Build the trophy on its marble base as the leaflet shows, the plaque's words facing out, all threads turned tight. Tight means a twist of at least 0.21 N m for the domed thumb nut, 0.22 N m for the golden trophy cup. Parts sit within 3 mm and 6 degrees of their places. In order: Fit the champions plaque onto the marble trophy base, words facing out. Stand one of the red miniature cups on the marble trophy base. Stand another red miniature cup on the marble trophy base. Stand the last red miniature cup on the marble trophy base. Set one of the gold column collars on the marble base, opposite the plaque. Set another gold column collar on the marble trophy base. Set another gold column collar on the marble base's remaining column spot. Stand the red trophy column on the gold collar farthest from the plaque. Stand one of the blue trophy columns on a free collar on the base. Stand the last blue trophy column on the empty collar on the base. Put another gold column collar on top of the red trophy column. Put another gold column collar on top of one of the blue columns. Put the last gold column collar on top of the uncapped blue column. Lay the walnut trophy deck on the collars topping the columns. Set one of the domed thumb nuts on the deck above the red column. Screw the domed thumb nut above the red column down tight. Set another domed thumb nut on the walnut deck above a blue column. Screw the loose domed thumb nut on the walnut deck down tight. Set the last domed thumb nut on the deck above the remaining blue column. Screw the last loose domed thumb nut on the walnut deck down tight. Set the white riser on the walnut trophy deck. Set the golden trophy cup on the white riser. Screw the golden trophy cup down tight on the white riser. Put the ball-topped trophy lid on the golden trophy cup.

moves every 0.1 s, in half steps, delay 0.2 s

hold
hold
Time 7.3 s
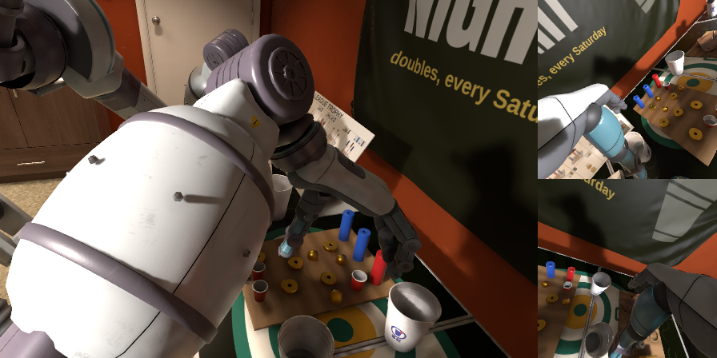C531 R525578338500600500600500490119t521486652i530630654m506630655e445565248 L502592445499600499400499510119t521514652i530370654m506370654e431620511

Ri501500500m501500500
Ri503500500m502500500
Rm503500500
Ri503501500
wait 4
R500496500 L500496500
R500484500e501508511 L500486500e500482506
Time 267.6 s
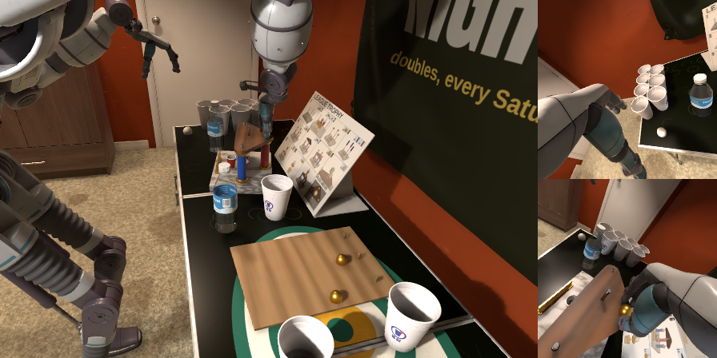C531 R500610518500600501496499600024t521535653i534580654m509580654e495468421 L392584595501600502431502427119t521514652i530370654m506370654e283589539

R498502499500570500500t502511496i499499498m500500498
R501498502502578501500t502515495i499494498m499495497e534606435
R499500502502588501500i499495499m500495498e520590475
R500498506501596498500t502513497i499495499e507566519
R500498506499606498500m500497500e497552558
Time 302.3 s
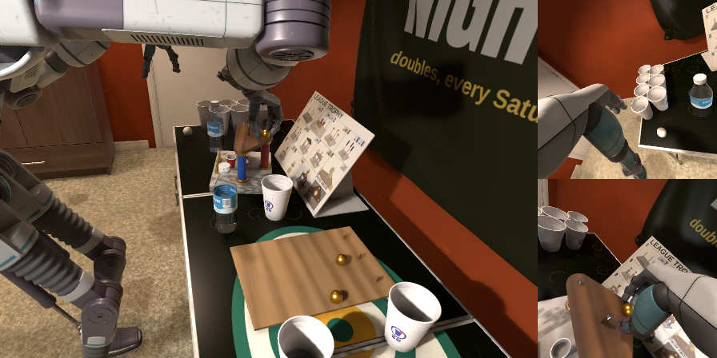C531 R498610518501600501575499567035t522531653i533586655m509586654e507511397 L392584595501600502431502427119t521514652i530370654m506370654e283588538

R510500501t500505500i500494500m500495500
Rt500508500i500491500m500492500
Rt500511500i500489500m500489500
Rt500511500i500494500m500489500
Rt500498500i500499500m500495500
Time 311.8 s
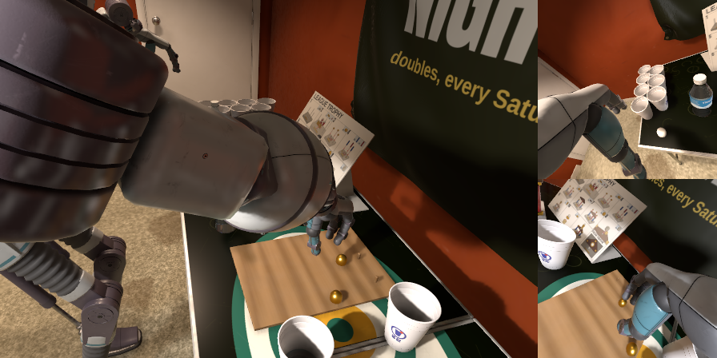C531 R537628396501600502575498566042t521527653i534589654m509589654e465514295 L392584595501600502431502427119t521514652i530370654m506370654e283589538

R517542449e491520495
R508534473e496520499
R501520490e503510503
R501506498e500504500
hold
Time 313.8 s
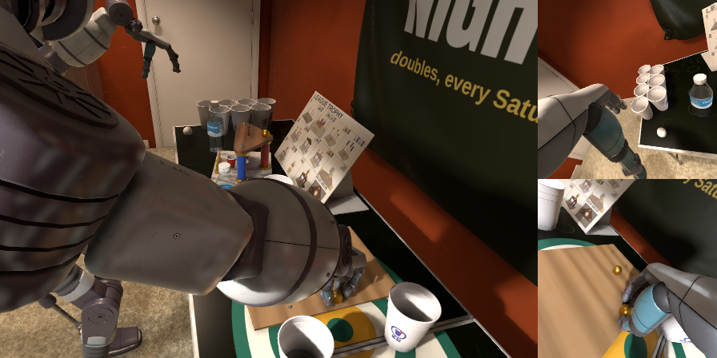C531 R541646379501600501574498567025t522536653i534582655m509581655e462523294 L392584595501600502431502427119t521514652i530370654m506370654e283589538

Rt500505498i500499499m500497498
Rt501513497i499496499m499494498
Rt501518495i499495498m499492498
R500500500t501513497i499495499m499494498
Rm500493498
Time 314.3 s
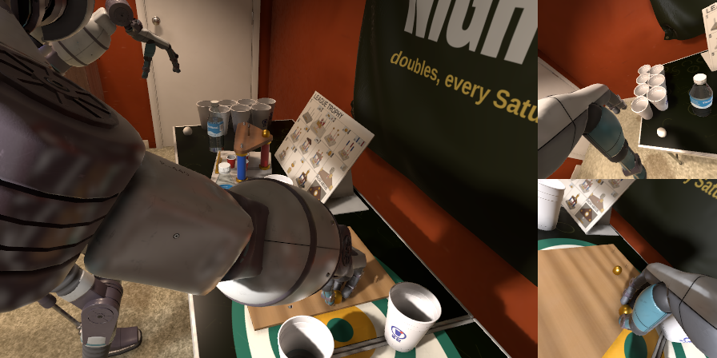C531 R541647379501600501574498567018t522538653i534577654m509577654e462523294 L392584595501600502431502427119t521514652i530370654m506370654e283589538

Ri499494498
hold
hold
R498488506
R497474518500498500500
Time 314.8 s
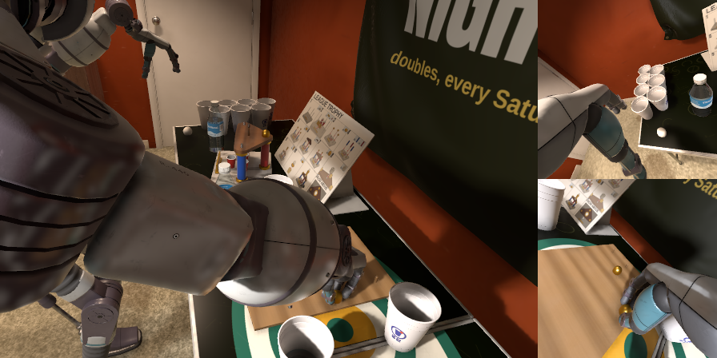C531 R541646379501600501574498567017t522539653i534576654m509577655e462523294 L392584595501600502431502427119t521514652i530370654m506370654e283589538

R497456545500492500500e514478508
R492446575500488500500
R489440605500484500500t500513496
R486444623499480502500t500512496
R486444631499478502500e559484553
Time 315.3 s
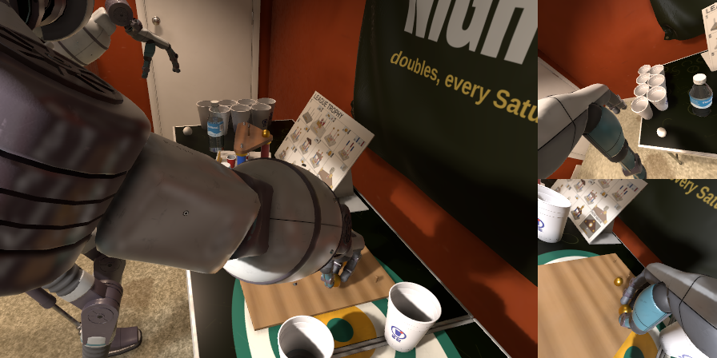C531 R541638388502600501571498570017t522539653i534576654m509577655e464520295 L392584594501600502431502427119t521514652i530370654m506370654e283589538

R488444632500480500500e563480561
R486444631500480500500
R486444629502480501500
R486444629502478501500e559480574
R484446629502478501500e561476583
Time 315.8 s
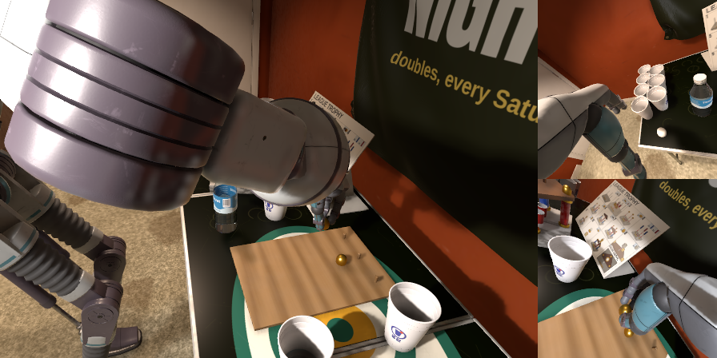C531 R537624421501600501557499582017t522539653i534576654m509577655e478516308 L392584595501600502431502427119t521514652i530370654m506370654e283589538

R486444629500480500500e559474589
R484448629500480500500e556474592
R478448629502480501500e550476592
R465460625502480501500e545482595
R447468620500478500500e539488593
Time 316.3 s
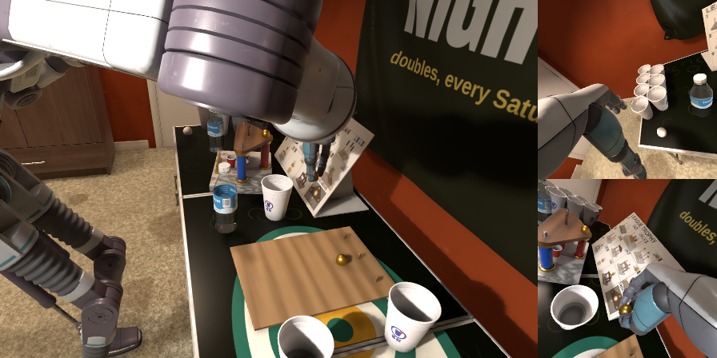C531 R533609455501600501541499591017t522539653i534576654m509577655e493509330 L392584595501600502431502427119t521514652i530370654m506370654e283588538

R431478617500478500500e534494589
R424484615502480501500e529498590
R420488614502480501500e526500593
R419488616500480500500e524502601
R417488615501480498500e519502604
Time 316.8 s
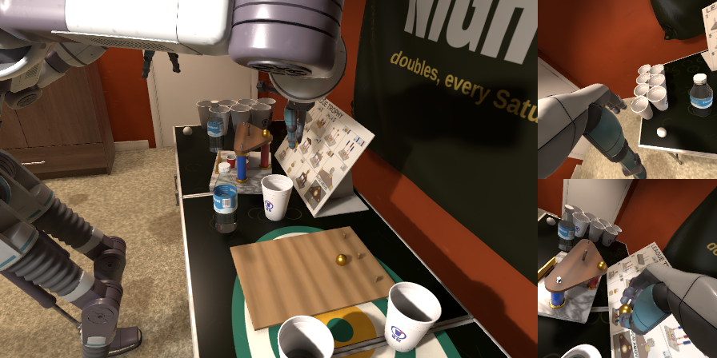C531 R518602487500600501522499597017t522539653i534576654m509577655e503506355 L392584595501600502431502427119t521514652i530370654m506370654e283588538

R419488616502480499500e513500608
R420488614502478501500m500493497e508500611
R420488614500478500500t501512497e503502614
R420488612500480500500t501513496e498502618
R428496600502482501500t500512497e494506605
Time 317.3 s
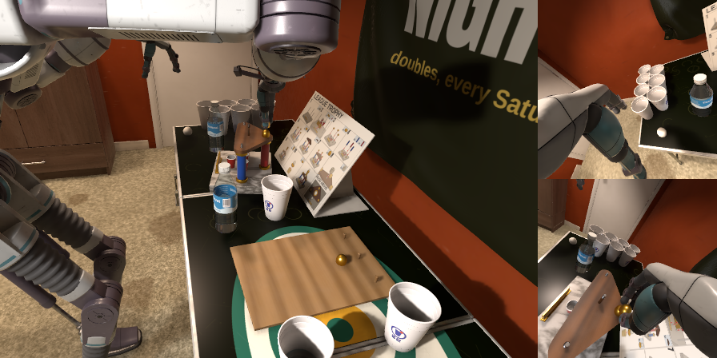C531 R497599517500600501504499600017t522539653i534576654m509577655e507506383 L392584595501600502431502427119t521514652i530370654m506370654e283588538

R442504581502486501500
R464508552502492501500t501513497
R482512524502496501500t501516496i499494498m499492496
R496510507t501517495i498493498m499491496
hold
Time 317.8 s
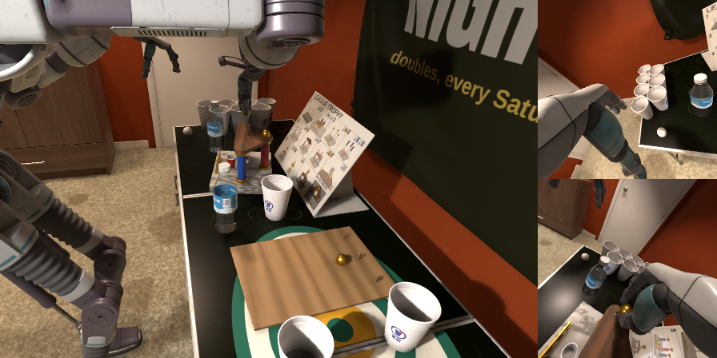C531 R480598540500600501489499599017t522539653i534576654m509577655e506508408 L392584595501600502431502427119t521514652i530370654m506370654e283589539

hold
Rt501514496i499493498m500493497
Rt500511497i499495498m500494497
R501508498
R499518498
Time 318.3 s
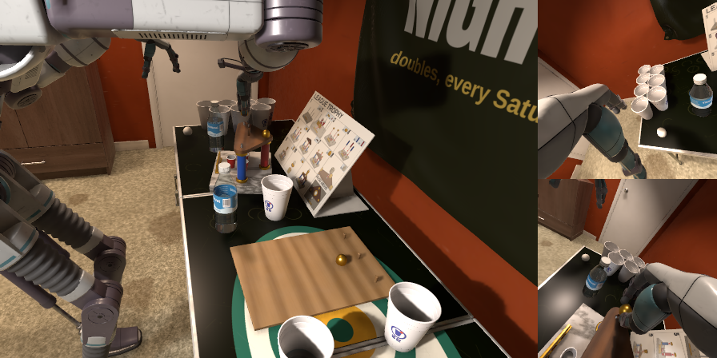C531 R479600541499600502489498599016t522539653i533576654m509576654e506510409 L392584595501600502431502427119t521514652i530370654m506370654e283589538

R499524498
R501522498
R501516498
R500512500
R501508502
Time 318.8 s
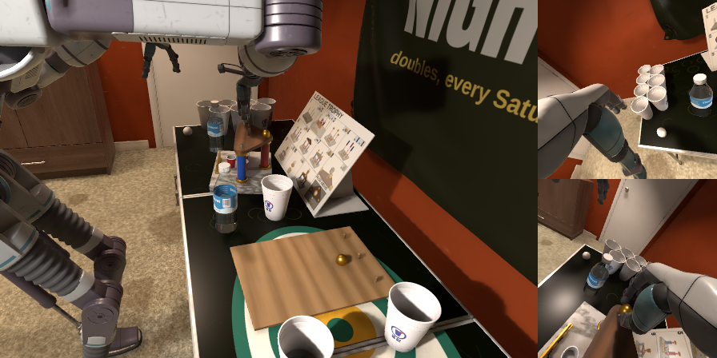C531 R479604541499600502489498599017t522539653i533577654m509577654e505512409 L392584595501600502431502427119t521514652i530370654m506370654e283589538

R501506502e498496508
R501506502e498494508
R501504502e498500506
R500510500
R500506500
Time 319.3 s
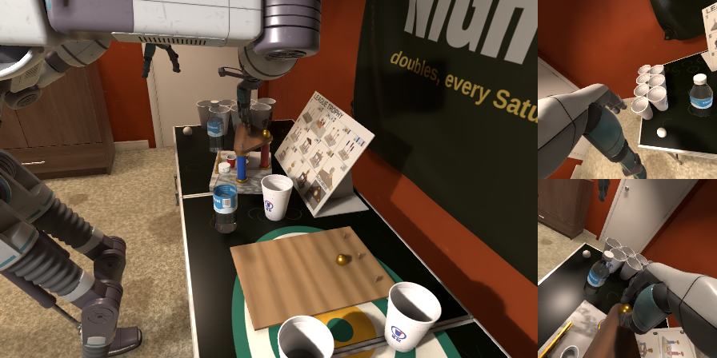C531 R480606541499600502489498599017t522539653i533577654m509577654e505513410 L392584595501600502431502427119t521514652i530370654m506370654e283588538

R500508500
R500508500
hold
hold
R498502499498522499500t500514496i499493499m500493498e500534485
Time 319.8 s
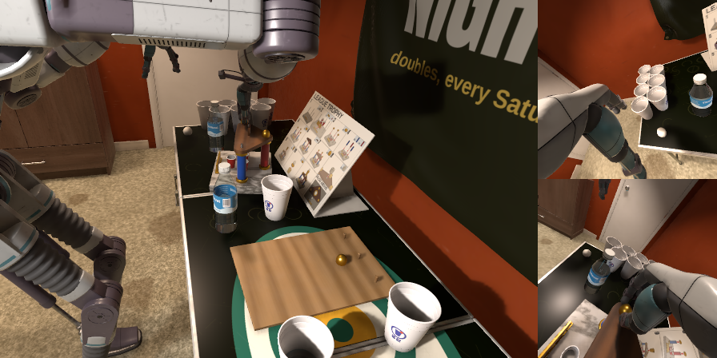C531 R479608541499600502489498599017t522539653i533577654m509577654e505515410 L392584595501600502431502427119t521514652i530370654m506370654e283588538

R498502499498546499500t499512497i499494499m500494498e498572479
R498500499500558500500t500514496i499493498m500493497
R498502499501562498500t501516496m500491497
R498502501501574498500t502516495i499492497
R498500501501586498500e483556535
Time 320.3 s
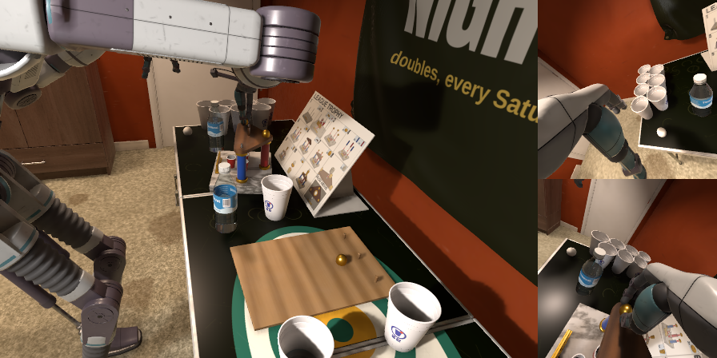C531 R479608541499600501515499599017t520540653i533576654m509577654e505525407 L392584594501600502431502427119t521514652i530370654m506370654e283589538

R498500501501598498500
R499502502501606498500e467548582
R499502502498612499500
R499500504498614499500e449548608
R499500502497612497500
